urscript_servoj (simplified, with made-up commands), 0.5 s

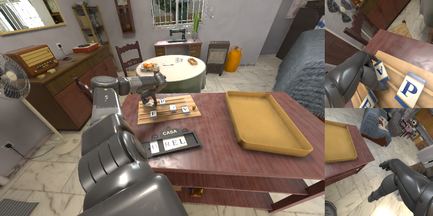R joints 120 32 -71 101 -98 104 -113, 462 -101 1186, 0 0 -100, 100 0 0, 96, tips 15 -12 123, 21 106 124, 4 106 125, -13 107 122, -28 104 102. L joints 23 89 -35 77 -120 91 -60, 281 732 828, 0 0 -100, 62 -78 0, 57, tips 15 2 124, 15 -96 125, 6 -44 74, -10 -40 66, -22 -39 59. Torso joints 241. Base. Head 62 38. Camera 76 78 1340, 32 70 -64, 88 -47 -8
right: servoj([2.0926, 0.5564, -1.2408, 1.7707, -1.7039, 1.8188, -1.9735])
right: rq_move(0)
right: set_thumb([0.015, -0.012, 0.123])
right: set_index([0.021, 0.106, 0.124])
right: set_middle([0.004, 0.106, 0.125])
right: set_ring([-0.013, 0.107, 0.122])
right: set_little([-0.028, 0.104, 0.102])
left: servoj([0.3964, 1.5588, -0.6023, 1.3354, -2.0955, 1.5821, -1.0557])
left: rq_move(103)
left: set_thumb([0.015, 0.002, 0.124])
left: set_index([0.015, -0.096, 0.125])
left: set_middle([0.006, -0.044, 0.074])
left: set_ring([-0.010, -0.040, 0.066])
left: set_little([-0.022, -0.039, 0.059])
set_torso([0.241])
set_base([0.000, 0.000, 0.0000])
set_head([1.0780, 0.6550])

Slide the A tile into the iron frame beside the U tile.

right: servoj([2.0932, 0.5539, -1.2413, 1.7692, -1.7042, 1.8194, -1.9728])
left: servoj([0.3950, 1.5559, -0.6037, 1.3303, -2.0928, 1.5764, -1.0586])
left: rq_move(130)
left: set_thumb([0.015, -0.005, 0.124])
left: set_index([0.015, -0.089, 0.126])
left: set_middle([0.007, -0.044, 0.074])
left: set_little([-0.021, -0.039, 0.059])
set_base([0.000, 0.000, -0.0001])
set_head([1.0754, 0.6549])
